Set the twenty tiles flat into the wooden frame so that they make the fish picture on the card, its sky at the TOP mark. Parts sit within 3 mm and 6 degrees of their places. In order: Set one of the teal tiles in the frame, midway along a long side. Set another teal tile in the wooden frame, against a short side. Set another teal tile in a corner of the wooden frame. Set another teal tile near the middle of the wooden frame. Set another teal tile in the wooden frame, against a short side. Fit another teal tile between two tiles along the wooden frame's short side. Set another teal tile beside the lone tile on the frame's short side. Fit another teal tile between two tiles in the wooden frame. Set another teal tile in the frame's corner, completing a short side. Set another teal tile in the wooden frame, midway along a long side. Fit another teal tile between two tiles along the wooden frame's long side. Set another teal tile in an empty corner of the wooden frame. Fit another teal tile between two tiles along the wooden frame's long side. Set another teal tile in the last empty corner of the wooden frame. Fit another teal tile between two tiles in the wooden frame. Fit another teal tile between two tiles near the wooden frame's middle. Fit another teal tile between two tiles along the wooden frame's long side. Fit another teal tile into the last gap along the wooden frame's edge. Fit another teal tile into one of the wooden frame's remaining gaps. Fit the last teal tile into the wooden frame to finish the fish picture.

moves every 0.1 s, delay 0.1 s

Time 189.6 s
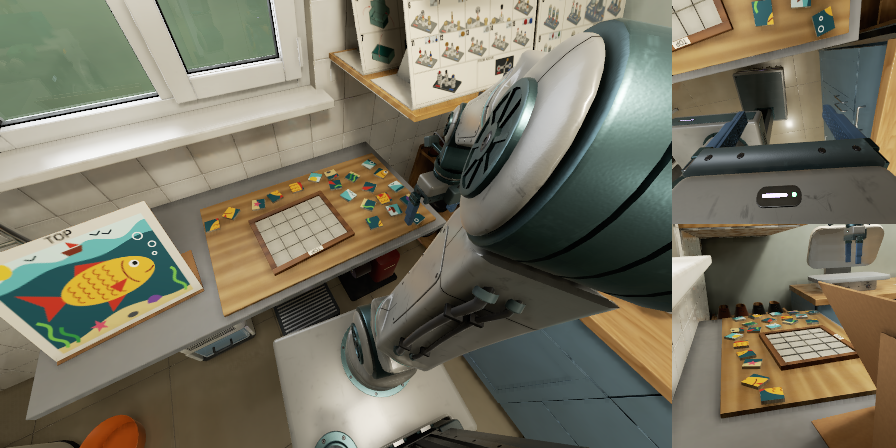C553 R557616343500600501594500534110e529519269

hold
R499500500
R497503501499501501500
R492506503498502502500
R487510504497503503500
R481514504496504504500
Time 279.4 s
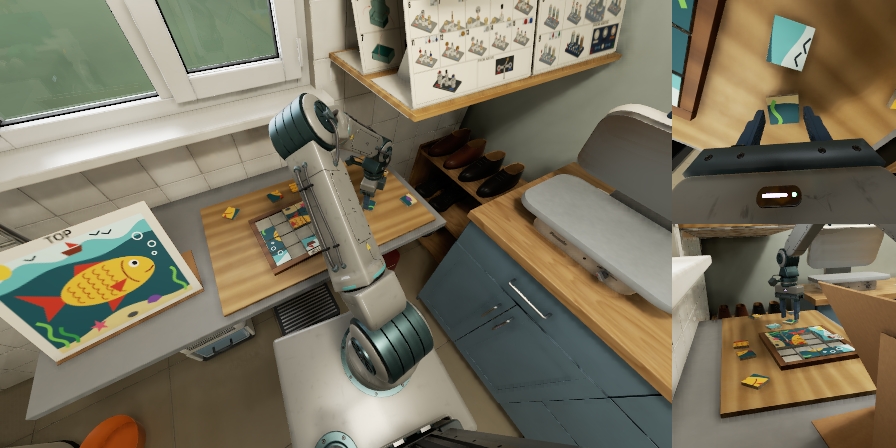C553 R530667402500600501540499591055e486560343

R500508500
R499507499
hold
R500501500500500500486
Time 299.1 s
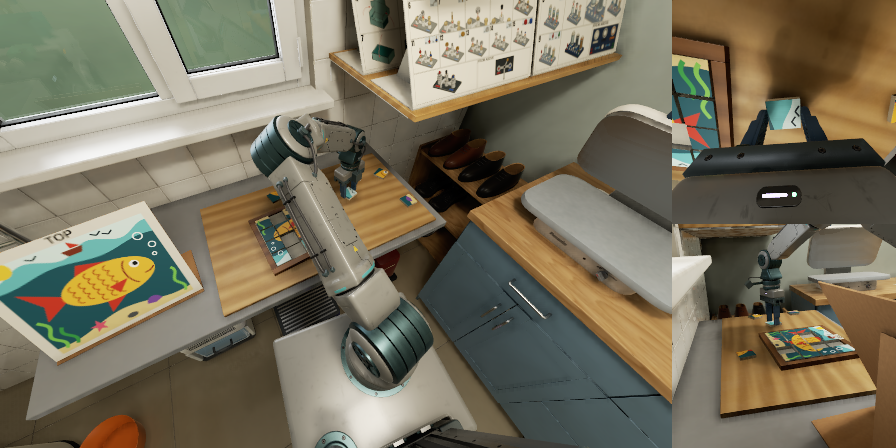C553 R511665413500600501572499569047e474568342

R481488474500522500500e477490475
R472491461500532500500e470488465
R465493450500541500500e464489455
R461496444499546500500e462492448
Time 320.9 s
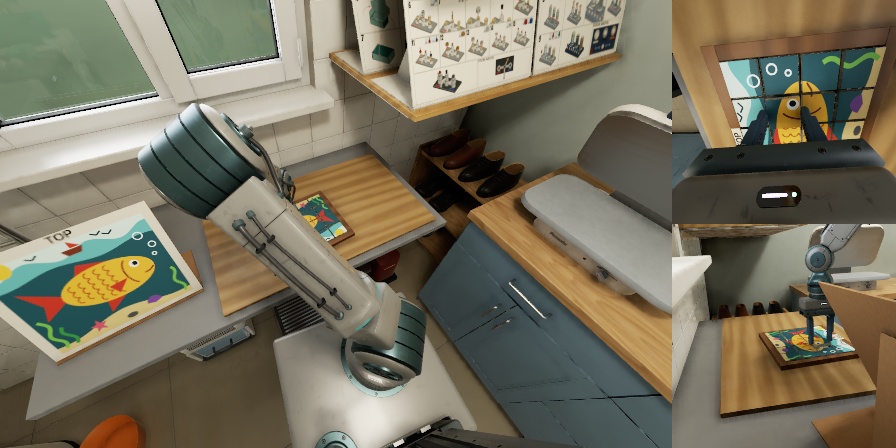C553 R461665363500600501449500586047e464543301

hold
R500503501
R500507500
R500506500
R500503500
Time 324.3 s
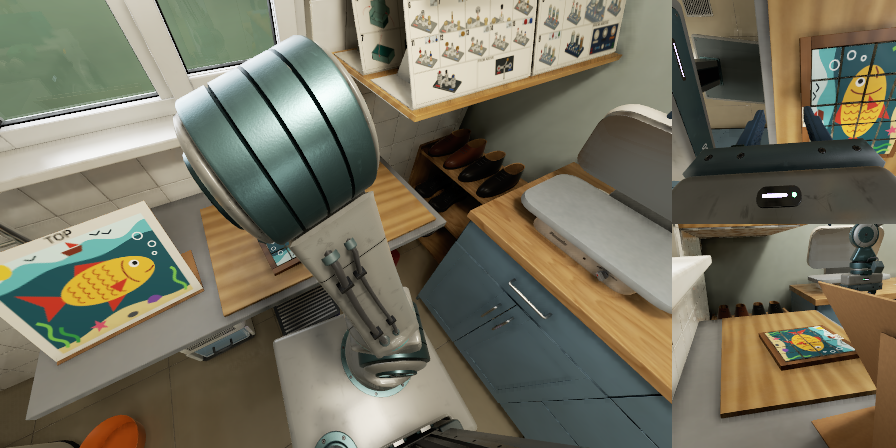C553 R478651335500600500449500586055e491524281

done
